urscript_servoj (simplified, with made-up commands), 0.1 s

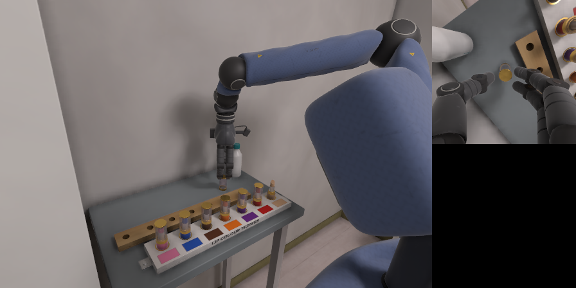R joints 141 26 -117 113 -70 41 15, 644 -78 76, 0 0 -100, -93 38 0, 35, tips 0 -29 176, 15 28 178, -15 28 178. Torso joints 318. Base. Camera -24 258 469, 85 -39 -37, -41 -91 2
servoj([2.4690, 0.4498, -2.0494, 1.9694, -1.2254, 0.7102, 0.2628])
rq_move(197)
set_thumb([0.000, -0.029, 0.176])
set_index([0.015, 0.028, 0.178])
set_middle([-0.015, 0.028, 0.178])
set_torso([0.318])
set_base([0.000, 0.000, 0.0000])

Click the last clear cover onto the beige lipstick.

servoj([2.4500, 0.4542, -2.0477, 1.9837, -1.2155, 0.6859, 0.2782])
rq_move(199)
set_thumb([0.000, -0.027, 0.176])
set_index([0.015, 0.025, 0.178])
set_middle([-0.015, 0.025, 0.178])
set_base([0.000, 0.000, -0.0004])
